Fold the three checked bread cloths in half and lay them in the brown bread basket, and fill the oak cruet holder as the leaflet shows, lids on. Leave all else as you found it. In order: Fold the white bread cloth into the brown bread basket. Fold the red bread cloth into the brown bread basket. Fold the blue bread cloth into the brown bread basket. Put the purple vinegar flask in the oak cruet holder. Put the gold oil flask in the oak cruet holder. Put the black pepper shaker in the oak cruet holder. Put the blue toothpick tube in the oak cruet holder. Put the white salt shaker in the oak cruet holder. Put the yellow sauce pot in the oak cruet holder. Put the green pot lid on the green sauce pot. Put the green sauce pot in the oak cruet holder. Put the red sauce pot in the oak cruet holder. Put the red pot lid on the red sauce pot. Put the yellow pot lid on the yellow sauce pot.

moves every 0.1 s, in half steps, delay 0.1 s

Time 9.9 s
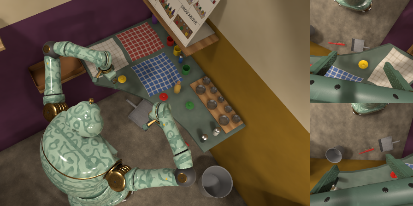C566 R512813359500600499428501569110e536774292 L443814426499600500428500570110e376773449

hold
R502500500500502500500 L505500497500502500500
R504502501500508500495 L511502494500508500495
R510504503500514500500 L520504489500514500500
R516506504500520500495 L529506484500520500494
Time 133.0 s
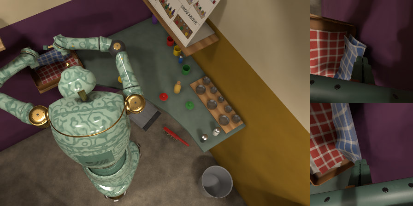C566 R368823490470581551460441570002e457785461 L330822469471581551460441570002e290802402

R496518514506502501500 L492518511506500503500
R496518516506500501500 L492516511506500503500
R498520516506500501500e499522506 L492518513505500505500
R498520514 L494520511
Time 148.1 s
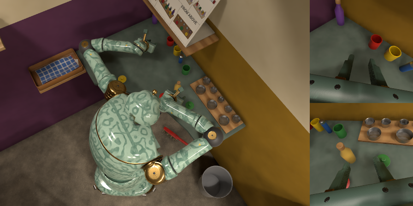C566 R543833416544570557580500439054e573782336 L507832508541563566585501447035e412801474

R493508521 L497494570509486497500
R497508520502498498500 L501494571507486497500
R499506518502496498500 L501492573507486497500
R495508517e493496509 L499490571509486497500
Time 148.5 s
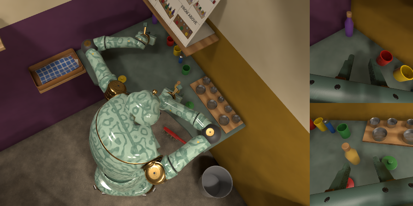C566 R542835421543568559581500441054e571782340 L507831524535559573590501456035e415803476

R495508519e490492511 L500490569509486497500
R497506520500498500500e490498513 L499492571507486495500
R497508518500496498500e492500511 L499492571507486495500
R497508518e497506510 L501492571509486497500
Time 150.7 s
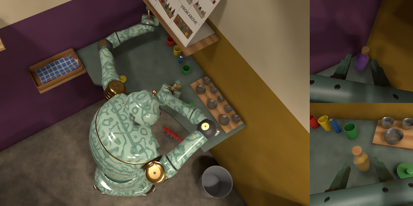C566 R541842432541567562583500444054e567787347 L509833564517550585598500480046e435814484

R505516507500498500500 L508536515494500501503
R505516509 L505534517496502501500
R507516509 L505532521496500501500
R506514511 L506530527
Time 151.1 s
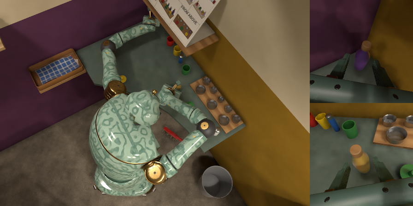C566 R542846434541567562584500445054e567788348 L511841567517555582598500480054e439816485

R508514511 L506526529
R506512511 L504522525
R505508509 L503518519
R503506507 L502512514
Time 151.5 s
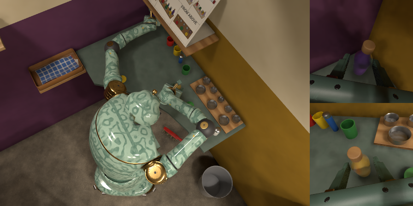C566 R544849437541567562584500445054e567791350 L512847573516556581598500480054e445819485

R504504503 L502508510
R502502500 L501502506
hold
hold
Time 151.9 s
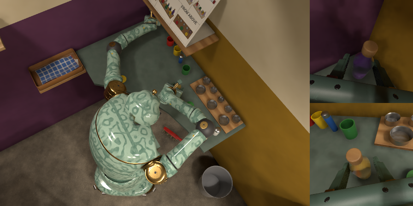C566 R544850438541567562584500445054e567792350 L513849576516556582598500480054e447820485

R498498500500500500494 L498498498500500500494
hold
R500498500500500500494
L498498500500500500494
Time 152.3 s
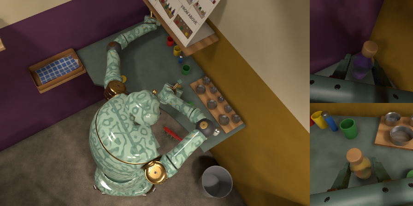C566 R544850438541567562584500445048e567792350 L512849576516556582598500480048e447820485

R500498498500500500494
L498498500500500500494
R498500498500500500494
hold
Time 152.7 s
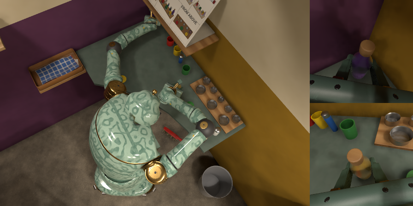C566 R544850438541567562584500445040e567792350 L512849576517556581598500480040e447820485

hold
L500498500500500500494
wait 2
R500490500 L498492498
R500480500 L499484496
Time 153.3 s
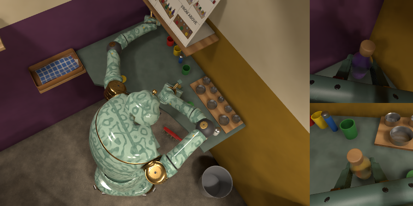C566 R544850438541567562584500445040e567792350 L512849576516556581598500480040e447820485

R504464501 L497472491
R506456501 L498464488
R519452505500502500500 L495462477500504500500
R535458509 L495466465500506500500
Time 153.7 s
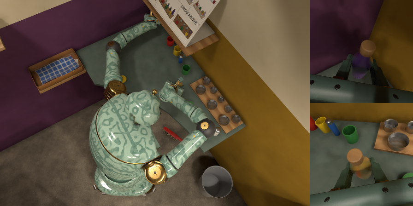C566 R546843438541567562584500445040e567789349 L512844574517556581598500480040e446819485

R550470514502504500500 L495476453500508500500
R558486517502504498500 L496486447500510500500
R562496518500504498500 L496494447500512500500
R562498518500504500500 L494498446500512500500
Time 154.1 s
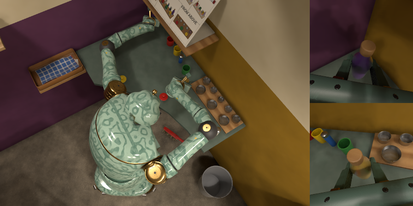C566 R557838442542567561582500443040e569788346 L511840564522556580596501473040e438815484

R562498516502504500500 L494498445500510500500
R562498516502504500500 L495498443500510500500
R562498516500504500500 L494496445500512500500
R562496518500504498500 L494498446500512500500
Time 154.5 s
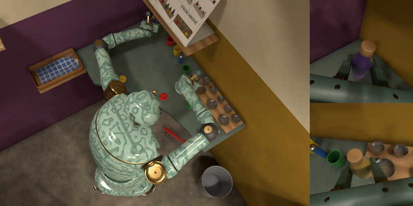C566 R570839446544567560580500440040e571792345 L510840553528555578594501466040e428811482

R562496518500504498500 L494498445498512500500
R562496518502506500500 L495498443498512500500
R558496517 L499496441500512500500
R550498514500504498500 L503496438500512500500
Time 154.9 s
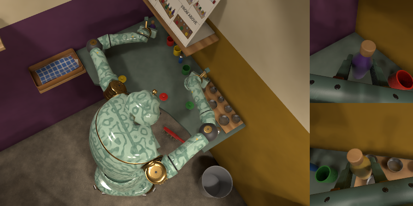C566 R584839450546567558578500438040e571795346 L509839541535556575591500458040e421806479

R535502509500502498500 L512498435500514500500
R521502507 L518498434500514500500e489498494
R509502505 L522498435500514500500
R506504503 L526498433500516500500
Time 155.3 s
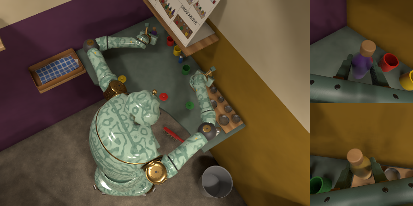C566 R591840452547567557577500437040e570798348 L511839528542556572586501450040e417804477

R506504503 L526498435500516498500
R506504503 L526498437500514498500
R504504503 L523498443500512500500
R504502501 L517498452500510500500
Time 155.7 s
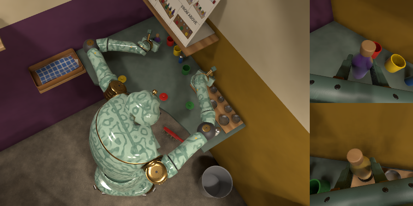C566 R593841453547567557578500437040e570799349 L517839514549555567581500441040e417804477

R502500500 L511498465500508500500
R502498500 L508498475500506500500
R500498500 L504498486
L501498494500502500500
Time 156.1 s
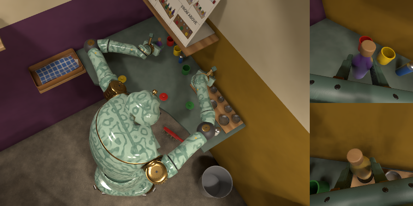C566 R593842454547567557577500437040e569800349 L519839508553555564577501436040e418805478

hold
hold
hold
R499500496
R497502493
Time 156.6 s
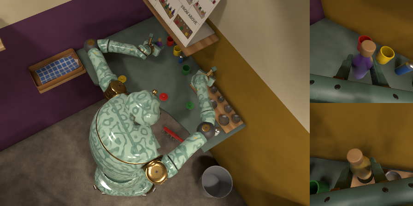C566 R593842454547567558578500437040e569800349 L519839507553556564577501436040e418805478

R497504495
R496504497
R496504499
R498504500
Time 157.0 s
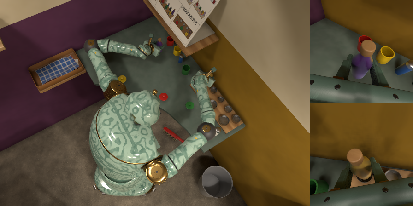C566 R593843453547567557577500437040e570800349 L519839507553556564577501436040e418805477

R498506500
R498506498
R498504498
R500504498
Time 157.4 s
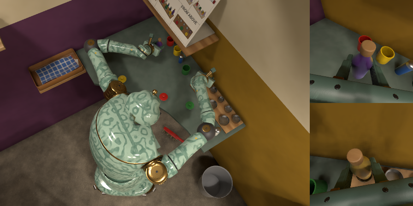C566 R593844453547567557578500437040e570801349 L519839507553556564577501436040e418805477

R500504500
R500504500
R500504500
R500504498
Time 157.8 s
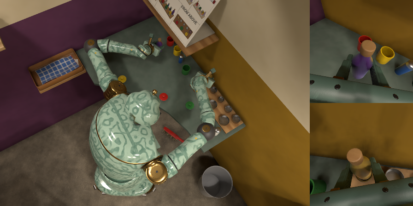C566 R593846453547567557578500437040e570802349 L519839507553555564577501436040e418805477

R500504498
R498506498
R498506500
R498506500
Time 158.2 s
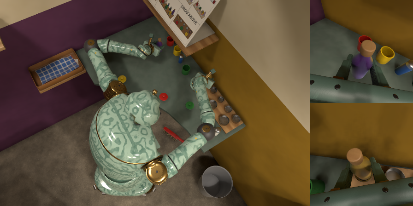C566 R593847453547567558577500437040e570803349 L519839507553556564577501436040e418805477

R498498498
hold
hold
hold
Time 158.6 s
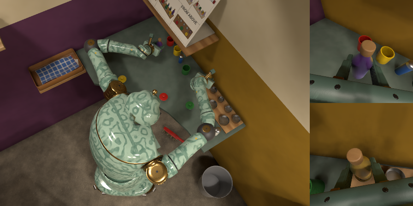C566 R593847453547567558578500437040e570803349 L519839507553556564577501436040e418805478

hold
hold
R500498500500500500511
hold
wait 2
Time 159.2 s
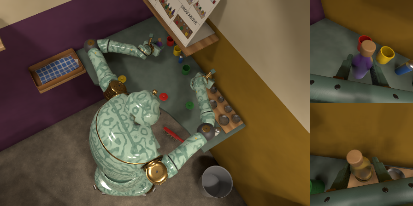C566 R593847453547567558578500437051e570803349 L519839507553555564577501436040e418805478

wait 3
R497494495
R492488489
R487480482
R481472477
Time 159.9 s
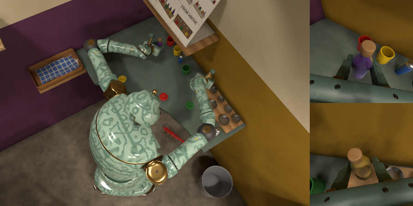C566 R592846452547567558578500437051e571802348 L519839507553555564577501436040e418805478

R477464468
R472460461500502502500
R473460451498504502500
R476464444498506502500
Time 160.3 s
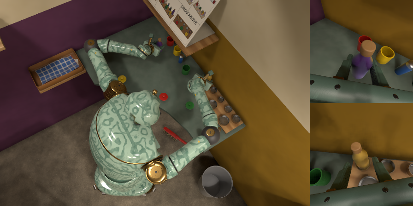C566 R587839445547567557577500436051e574796342 L519839507553555564577501436040e418805477

R483474437497510504500
R491482430497514506500
R495486426495514505500
R497488427495514505500
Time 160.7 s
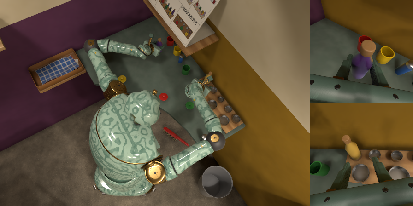C566 R584833431550569552572501431051e577789334 L519839507553555564577501436040e418805477

R499490427495516505500
R499492427495516505503
R499492427495516505500
R497492427495516505500
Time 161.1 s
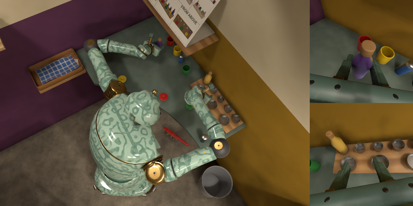C566 R584831416553572545564501423054e579784324 L519839507553555564577501436040e418805477

R497490427495516505500
R497492427495516505500
R497494427495516505500
R493500426495518505500
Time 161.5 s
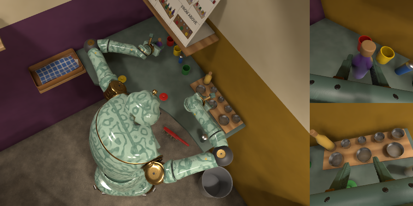C566 R583830401555575537555501417054e580780314 L519839507553555564577501436040e418805477

R489504425495520505500
R487510427495522505500
R485512429497522506500
R483516429497524506500
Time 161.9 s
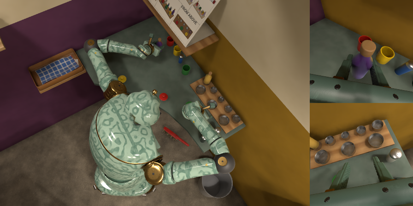C566 R581831386557578527543500410054e580777306 L519839507553555564577501436040e418805477

R481518428497524506500
R480520430497524506500e498494473
R480518430497524506500e498496473
R480518430497522506500e496496473
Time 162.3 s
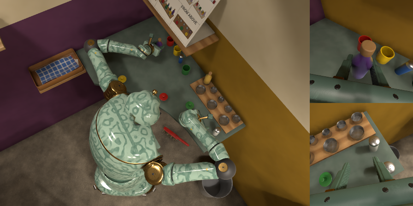C566 R577835371557580517527501404054e580777299 L519839507553556564577501436040e418805477

R481518436497520506500
R482514445497518504500
R486510457499516504500
R490508470499510504500
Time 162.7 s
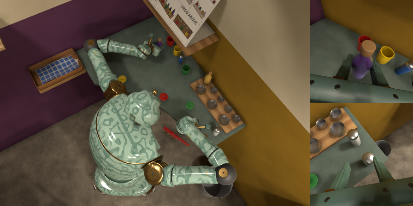C566 R574838358557582508513500401054e580776294 L519839507553555564577501436040e418805477

R495504481498506502500
R497502491
R498500498
hold
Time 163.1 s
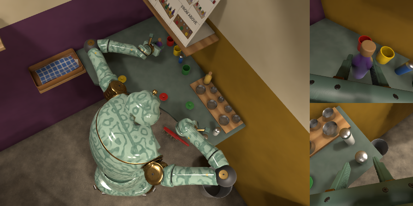C566 R573839355556583505509500400054e580777292 L519839507553555564577501436040e418805477

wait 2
R502504500
R504512501
R508520499
R512524500502500500500
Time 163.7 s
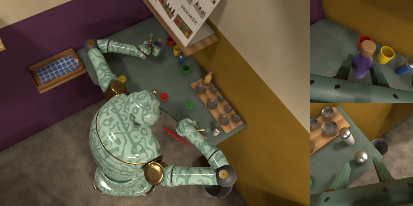C566 R573840355556583505509499400054e580777292 L519839507553555564577501436040e418805477

R516532500
R518536501
R518534501
R516526500
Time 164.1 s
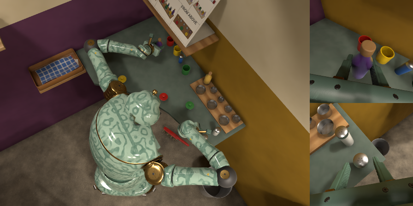C566 R577847355556583505509500400054e582782292 L519839507553556564577501436040e418805477

R512520500
R508512501
R504506501
hold
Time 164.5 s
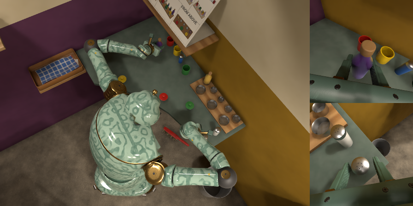C566 R580852356556583505509500400054e583785291 L519839507553555564577501436040e418805477

hold
hold
R500498498500500500494
hold
hold
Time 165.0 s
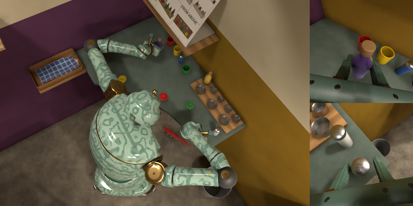C566 R580852356556583505509500400047e583785291 L519839507553555564577501436040e418805477

R498500500500500500494
hold
R498500500500500500494
hold
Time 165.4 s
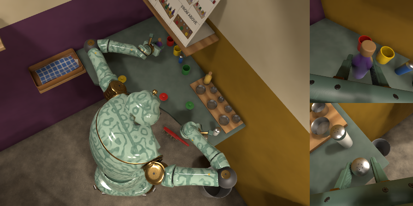C566 R580852356556583505509500400035e583785291 L519839507553555564577501436040e418805477

R500498498500500500494
hold
hold
hold
R498498500500500500494
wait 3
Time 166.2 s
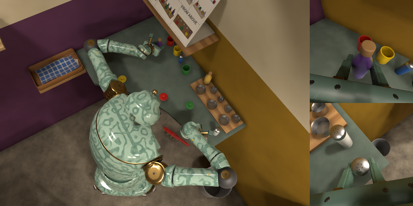C566 R580852356555583505509500400033e583785291 L519839507553555564577501436040e418805477

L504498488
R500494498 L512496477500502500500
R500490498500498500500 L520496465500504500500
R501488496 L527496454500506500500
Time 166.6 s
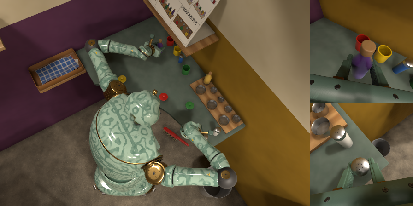C566 R580851356555583505509500400033e583785291 L521839504553556564576501435040e419805478

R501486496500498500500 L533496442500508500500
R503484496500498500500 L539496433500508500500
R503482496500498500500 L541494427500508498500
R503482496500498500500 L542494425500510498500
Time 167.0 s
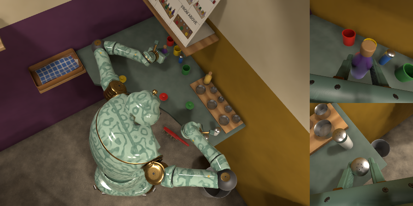C566 R580849355555583506511500401033e582784289 L527839494556556561573501432040e427811482

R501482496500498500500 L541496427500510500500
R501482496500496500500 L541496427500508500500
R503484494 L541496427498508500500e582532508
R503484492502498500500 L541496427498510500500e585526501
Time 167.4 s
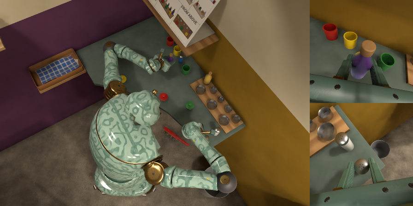C566 R581845354555583507513500401033e581783286 L537838476561555557568501427040e442820485

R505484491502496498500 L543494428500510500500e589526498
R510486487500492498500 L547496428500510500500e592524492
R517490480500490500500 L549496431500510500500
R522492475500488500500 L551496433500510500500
